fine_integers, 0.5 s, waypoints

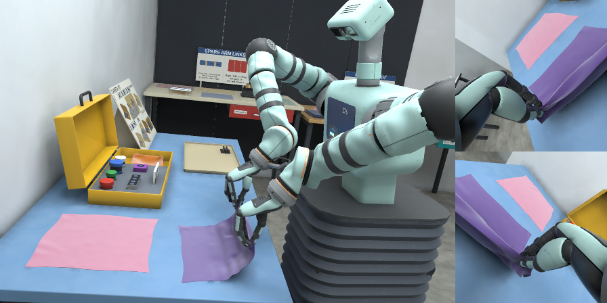R 401 105 87, 0 0 -100, 100 -1 0, 0, tips 12 33 105, 18 41 105, 4 40 106. L 403 298 86, 0 0 -100, -100 1 0, 0, tips 13 -30 105, 18 -42 105, 3 -39 104. Base. Camera 585 1015 488, -15 -95 -28, -99 13 11
40103,10457,8686,22329,22094,87,0,1198,3273,10533,1829,4142,10530,351,4014,10573,40314,29833,8566,-22063,22356,-55,0,1277,-3017,10515,1779,-4158,10531,338,-3932,10439,0,0,0

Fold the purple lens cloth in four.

37282,10453,6429,22330,22089,-168,0,1369,4916,9889,1666,3065,10059,401,3449,10255,37527,29854,6213,-22082,22369,16,0,1447,-4548,9925,1653,-3141,10091,370,-3759,10334,-8,36,1
